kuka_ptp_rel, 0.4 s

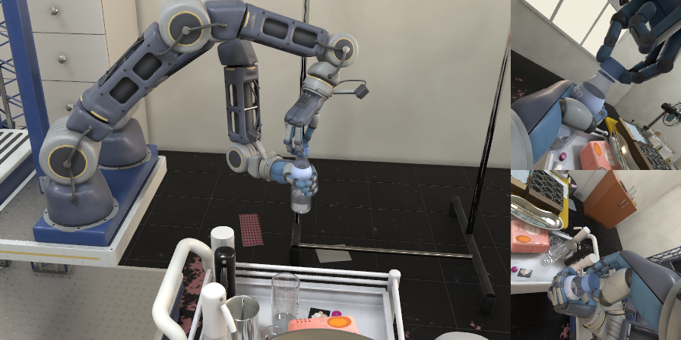R joints -15 38 2 72 -21 102 149, 686 -72 367, 0 -1 -100, -65 -76 0, 17, tips -1 24 102, 21 51 105, 5 56 105, -8 36 47. L joints -1 47 14 128 -28 -80 82, 697 -106 295, 25 -97 -1, -97 -25 -3, 0, tips 15 -33 100, 17 -42 100, 4 -35 101, -9 -42 99. Torso joints 287. Camera 714 -1183 913, -10 87 -48, 99 12 0

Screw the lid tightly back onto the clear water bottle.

R: PTP_REL {A1 0.35, A2 1.60, A3 -1.35, A4 -2.85, A5 4.02, A6 3.05, A7 5.24}
R: GRIP(0.0)
L: PTP_REL {A1 -1.95, A2 0.23, A3 2.02, A4 1.76, A5 11.35, A6 -3.12, A7 -3.81}
